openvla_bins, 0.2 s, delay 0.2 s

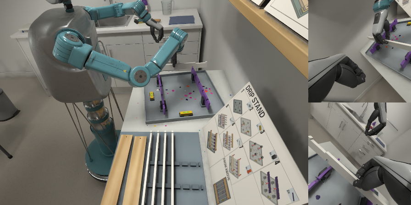R 115 -226 1075, 7 78 62, 0 -62 78, 3, tips 15 38 125, 22 56 124, 3 56 126. L 22 -402 1187, 8 76 65, -99 -3 15, 0, tips 14 -42 123, 21 -50 125, 4 -49 124. Base. Camera 675, -8 -76 -65

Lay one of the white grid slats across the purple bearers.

131 130 138 127 123 126 0 128 128 128 128 128 128 128 128 128 128 128 128 128 128 128 0 128 128 128 128 128 128 128 128 128 128 128 128
